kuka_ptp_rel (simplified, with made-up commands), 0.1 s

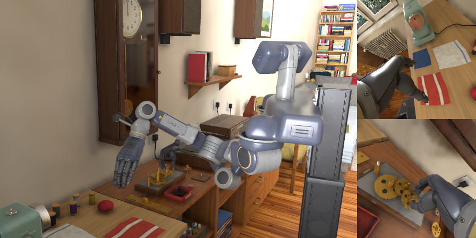R joints -17 37 43 91 -9 -80 -25, 578 -290 86, 5 1 -100, 99 -9 5, 28, tips 15 25 125, 23 68 126, 6 68 125, -10 40 65, -21 40 59. L joints -46 77 56 81 -95 -100 59, 533 210 248, 12 -11 -99, 3 -99 11, 96, tips 15 12 123, 21 -106 124, 4 -106 125, -13 -107 122, -28 -104 102. Torso joints 518. Base. Camera -1 1128 709, 34 -91 -24, -94 -35 2

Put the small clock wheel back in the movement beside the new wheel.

R: PTP_REL {A1 0.84, A2 -0.29, A3 -0.05, A4 2.76, A5 1.04, A6 -0.72, A7 -1.59}
R: GRIP(28.3)
